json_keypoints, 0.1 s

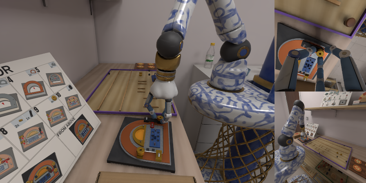R 390 231 46, 3 -1 -100, -98 20 -3, 27, tips 0 -22 147, 19 11 147, -18 10 146. Base. Camera 451 669 348, 5 -90 -42, -100 -6 1
{"arm": {"points": [386.7, 232.1, 165.7, 412.8, 226.0, 46.4, 366.7, 235.3, 45.2], "thumb": [0.0, -21.7, 146.9], "index": [19.0, 10.8, 146.8], "middle": [-18.1, 10.5, 146.2]}, "base": [0.0, 0.0, 0.000]}

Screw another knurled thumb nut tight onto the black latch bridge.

{"arm": {"points": [386.1, 231.8, 165.7, 411.8, 238.8, 46.3, 367.5, 223.4, 45.1], "thumb": [0.0, -21.8, 146.8], "index": [19.0, 10.9, 146.8], "middle": [-17.5, 10.3, 146.4]}, "base": [0.0, 0.1, 0.000]}
